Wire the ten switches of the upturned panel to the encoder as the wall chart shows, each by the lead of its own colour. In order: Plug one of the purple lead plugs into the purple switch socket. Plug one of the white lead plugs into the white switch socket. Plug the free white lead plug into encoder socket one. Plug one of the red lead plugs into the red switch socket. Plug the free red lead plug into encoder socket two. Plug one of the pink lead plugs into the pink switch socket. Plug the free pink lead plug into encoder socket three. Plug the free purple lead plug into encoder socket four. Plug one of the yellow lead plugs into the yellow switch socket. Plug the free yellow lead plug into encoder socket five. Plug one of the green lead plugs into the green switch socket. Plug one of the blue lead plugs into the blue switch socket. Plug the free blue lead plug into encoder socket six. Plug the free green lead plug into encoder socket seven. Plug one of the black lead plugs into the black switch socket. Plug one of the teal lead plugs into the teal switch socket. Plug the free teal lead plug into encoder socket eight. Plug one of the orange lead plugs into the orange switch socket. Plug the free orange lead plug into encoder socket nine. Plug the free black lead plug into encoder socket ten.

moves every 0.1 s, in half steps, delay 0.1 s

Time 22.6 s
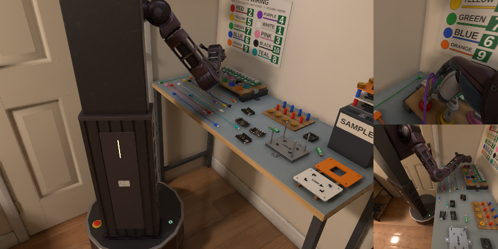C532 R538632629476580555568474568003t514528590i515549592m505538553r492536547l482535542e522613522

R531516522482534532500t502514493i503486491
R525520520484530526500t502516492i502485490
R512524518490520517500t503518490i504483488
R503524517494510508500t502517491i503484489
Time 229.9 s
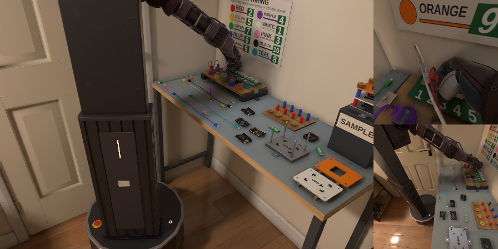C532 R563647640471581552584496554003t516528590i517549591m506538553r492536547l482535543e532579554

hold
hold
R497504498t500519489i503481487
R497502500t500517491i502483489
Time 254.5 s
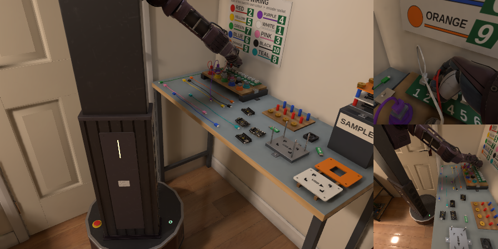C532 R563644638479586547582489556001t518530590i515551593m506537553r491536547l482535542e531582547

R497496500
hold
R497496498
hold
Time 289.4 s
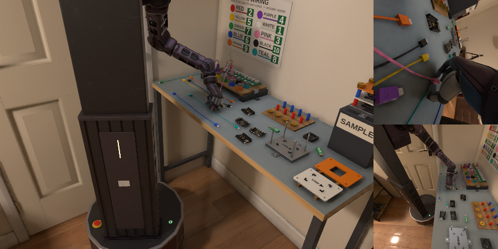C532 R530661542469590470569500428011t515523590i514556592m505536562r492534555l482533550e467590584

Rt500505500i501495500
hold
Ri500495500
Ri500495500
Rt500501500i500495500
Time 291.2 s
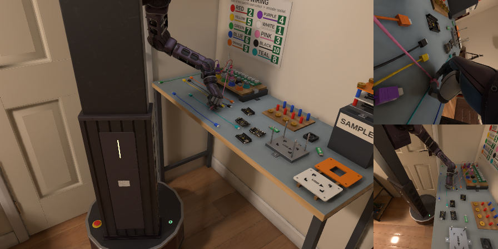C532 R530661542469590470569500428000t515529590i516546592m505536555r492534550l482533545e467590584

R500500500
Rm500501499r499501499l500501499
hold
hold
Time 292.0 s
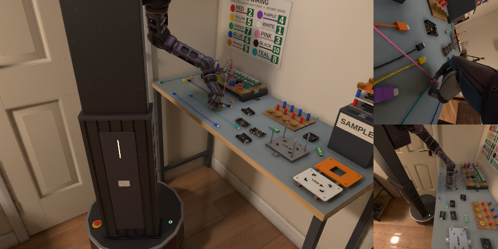C532 R532658543474592471574499432001t515528590i516546592m505538553r491535548l482535543e467587586

R566484517508460496500e549472527
R586490524505458503500e572480516
R587496522502458514500e572498499
R576500517499456522500e562512485
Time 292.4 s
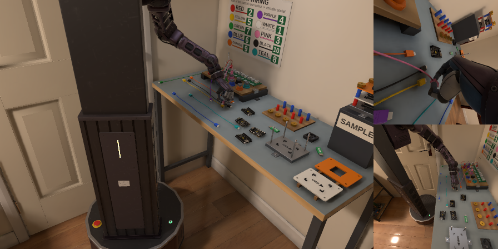C532 R546655546483593469589501455001t515528590i516546592m505538553r491535547l482535543e475582591

R559504510499456526500
R545504505500456527500
R537508499500456527500
R531510498499458526500
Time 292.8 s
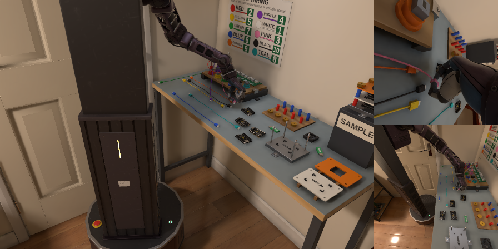C532 R558656548476589462597519484001t515528590i516546592m505538553r491535547l482535543e487585587

R525512496500462524500
R518514495501468520500
R511518495501476516500e518518471
R505518496500486510500
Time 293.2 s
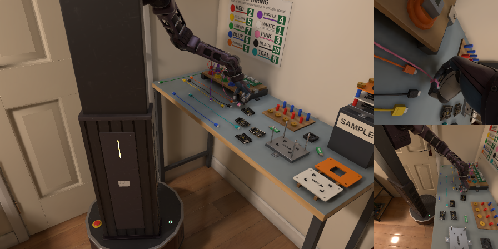C532 R563659547473585455594534508001t515528590i516546592m505538553r491535547l482535543e494588582

R501512498
R498504499500498500500
hold
hold
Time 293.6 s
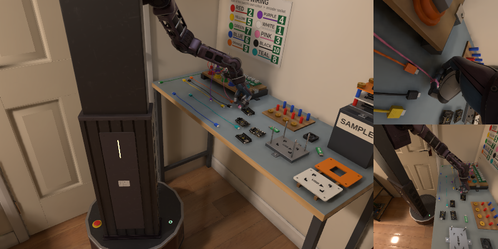C532 R564661547472584454592537512001t515528590i516546592m505538553r491535547l482535543e495590579

Rt501513493i503487491r500501500
Rt500505498i501495497
Rt500499500i500501500r500499500
Rt500497500i500503500r500499500
Rt500494501i499505500
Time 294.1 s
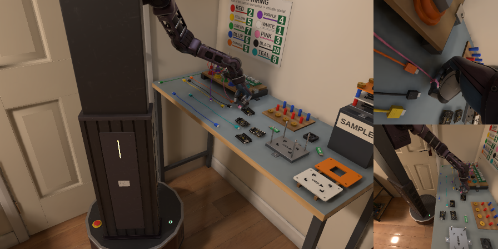C532 R564661547472584454592537512001t515528591i516546592m505538553r492536547l482535543e495590579

Rt500491500i499512500m500499504r500499503l500499503
Rt499495500i498512500m500498506
Rt500499499i499511499m500498506r500499506l501498505
Ri499508500m500500505l500500503
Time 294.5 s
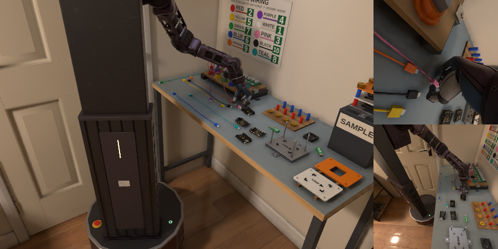C532 R564660547472584454592537512013t515520591i515554591m505537556r492534549l482534545e495590579

R500496500t500502500m500500504
R499490502r500500502l500500501
R499482502i500501501r500500502l500500501
R497476500i501496500
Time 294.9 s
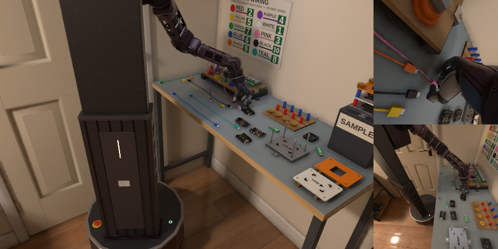C532 R564660547472584454592537512014t514522590i514562591m505536562r492534554l482534548e495590579

R498474499i501495500l500500501
R498476499l501499502
R498484499i500498500
Rl500499501
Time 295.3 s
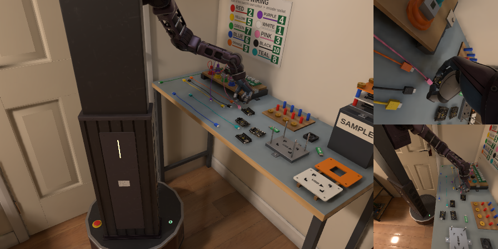C532 R564655547472584454592537512012t514523591i515557591m505536562r492534555l482534549e494589581

hold
hold
hold
hold
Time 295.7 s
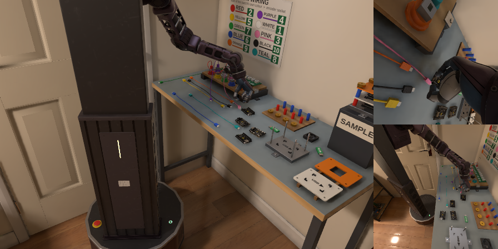C532 R564654547472584454592537512011t514523591i514557591m505536562r492534555l482533550e494588581

R497488500502494494500
R497478500502488487500
R494488501507484476500
R494502501511482466500
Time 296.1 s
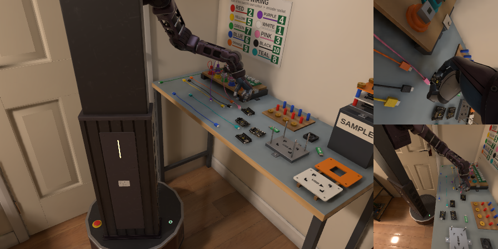C532 R564652547477586453593533516011t514523591i514557591m505536562r492534555l482533550e492589582

R491506499512482462500
R489502495509486463500
R489508495505490472500e451524473
R493514495503494482500e473512483
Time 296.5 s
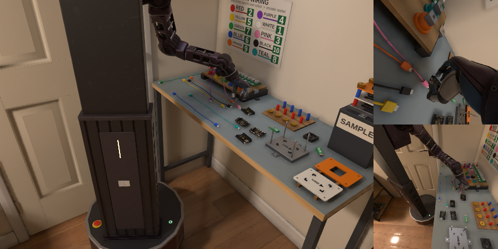C532 R564653547504591459595509528011t514523591i514557591m505536562r492534555l482533550e478596576

R497512498e490506493
Re495504497
hold
hold
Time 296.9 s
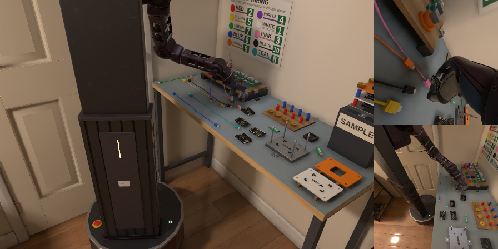C532 R563655547512591460595501531011t514523591i514557591m505536562r492534555l482533550e475598574

R498514499500514497500
R497528498500524497500
R497532500500520497500
R497522500
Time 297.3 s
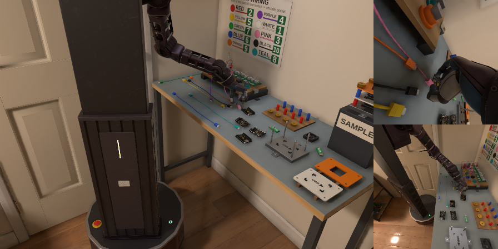C532 R563658546510591459597500523011t514523591i514557591m505536562r492534555l482533550e476596577

R497514500
R498506499
hold
hold
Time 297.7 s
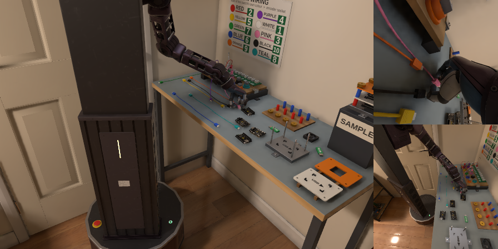C532 R563661546509590458598499519011t514523591i514557591m505536562r492534555l482533550e478595577

Rt500504500i500495501l501500500
R498500499
Ri500495500
Rt500502500i501494500
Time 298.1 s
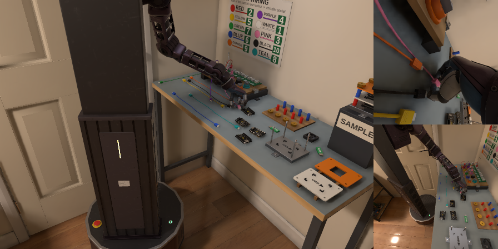C532 R563661546509590458598499520007t514525591i515554592m505536562r492534555l482533550e478596577

Rt500502500i501494500
Ri501495500
Rt500497499i501494499
Rt500501498i500496497
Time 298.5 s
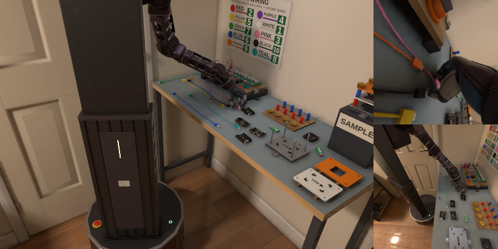C532 R563662546509590458598499520002t514527591i516548593m505536562r492534555l482533550e478596577

Rt501509495i501491494m500500498r500500498l500500498
Rt502517491i503487490m500500497
Rt502517491i503486490r500500497
Rt503518491i504484489m500500497l501500498
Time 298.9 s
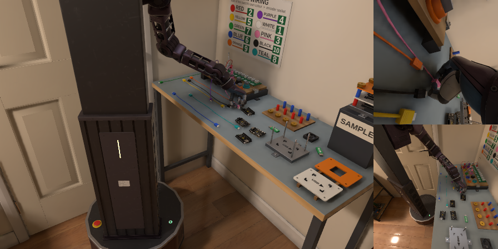C532 R563662546509590458598499520001t514527589i516545591m506536560r492534554l482533549e478596577

Rm500500497r500500498
Ri504483488r500500498l501500498
Rt503518490m500500497r500500498l500500498
hold
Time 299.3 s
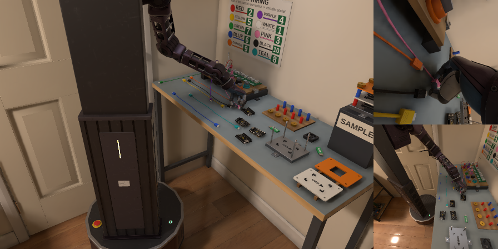C532 R563662546509590458598499520000t514528590i516545592m506536557r492533552l483533547e478596577

R499492502500500497500m500500497r500500498l500500498
R499482504501500491500
R501478508502502480500e481496506
R505484511503504468500i504483487m500501499r500501498l500501499e474498502
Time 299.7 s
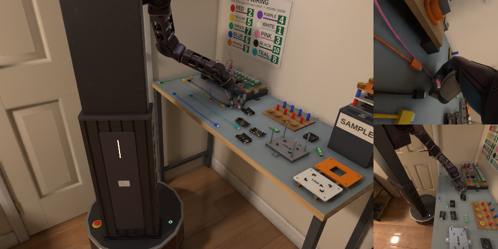C532 R563660547511590458598497520000t514528590i516545592m506536554r492533550l482533545e477595577

R506494512504506459500e469510485
R507500510507506456500e464524465
R504502505510504455500
R499500502509500460500
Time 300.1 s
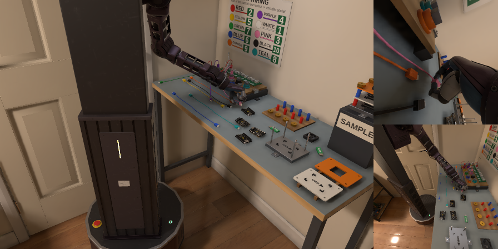C532 R565658549532586460595472515000t514528590i516545592m506537553r492534548l482534544e471597575

R494504501508498469500r499501499l500501499
R494512501504496481500
R494516501503498490500
R497510500
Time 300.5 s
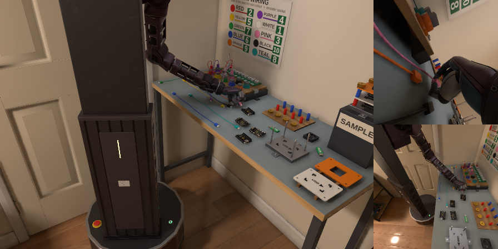C532 R566659550551579465586451514000t514529590i516545593m506537553r491535547l482535543e466602566

hold
hold
Rt503513493i503486490r500501500
Rt501505498i501495497
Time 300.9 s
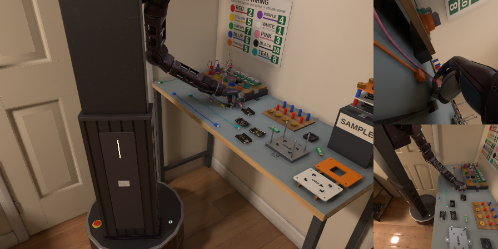C532 R566660550552578466585449514000t513529590i516546593m506537553r491535547l482535543e466602565

Rt500499500i500501500r500499500
Rt500496500i500503500r500499500
R498504499t500494501i499505500
Rt501488501i499511498m500499504r500500503l500500502
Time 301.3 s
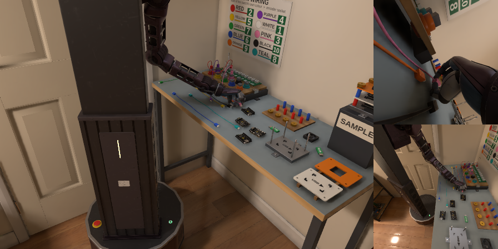C532 R566660550552578466585449514001t513529589i516548593m506537553r491534547l482535543e466602565

Rt502487502i499510498m500500505r500499503l500499503
Rt502486502i499506499m500500506r500499506l501498505
Rt502486502i499501500m500500505l500499503
R492508497t503486502i500499500m500500504l500500503
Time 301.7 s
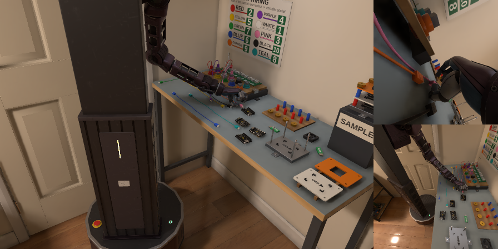C532 R566659550552578465585449514010t512525589i514558591m506537558r492533552l482533547e466602565

R492504497499498502500m500500503r500500502l500500501
R494496498t504488502i500499500l501499502
R496488499t504490501r500500502l500500501
R497480500t504493500l500500501
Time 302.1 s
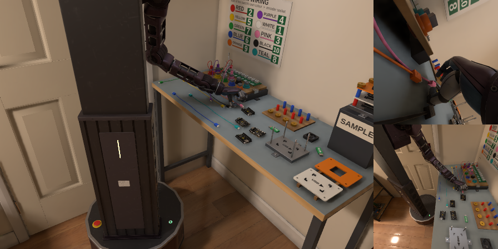C532 R566658550551579466586450514019t514515591i514557591m506537562r492533554l482533549e465602565

R498478499t502498500l500500501
R498484499t499508500
Rt498511500
Rt498510499
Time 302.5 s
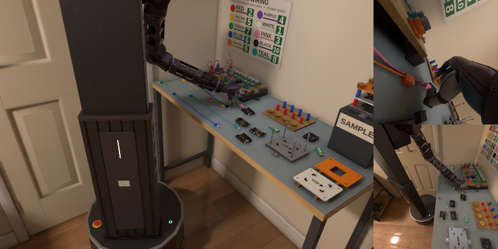C532 R565655549552578466585450514020t516514591i514557592m506537562r492533555l482533550e464602566

Rt499506499
hold
hold
hold
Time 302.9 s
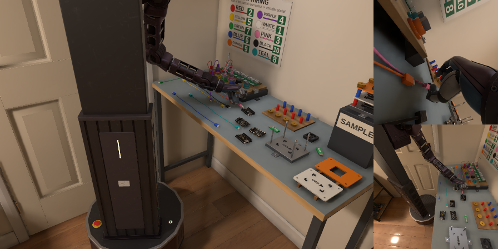C532 R565655550552578466585450515011t515523590i514557592m506537562r492533556l482533550e463602566

hold
hold
hold
hold
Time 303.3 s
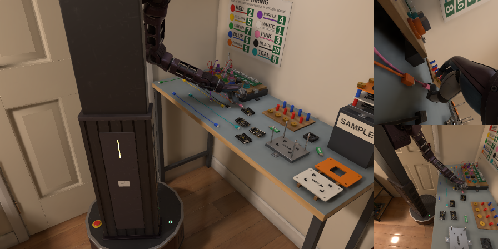C532 R566655549552578466585450515011t515523590i514557592m506537562r492533556l482533550e463602566

hold
hold
hold
hold
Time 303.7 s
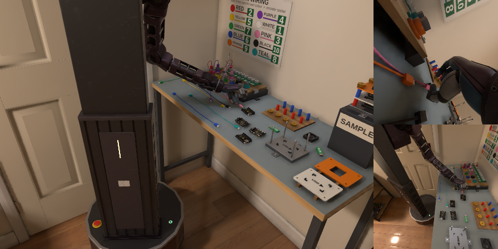C532 R566655549552578466585450515011t515523590i514557592m506537562r492533556l482533550e463602566

hold
hold
hold
hold
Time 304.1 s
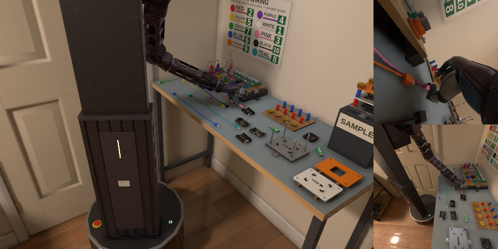C532 R566655549552578466585450515011t515523590i514557592m506537562r492533556l482533550e464602566

hold
hold
hold
hold
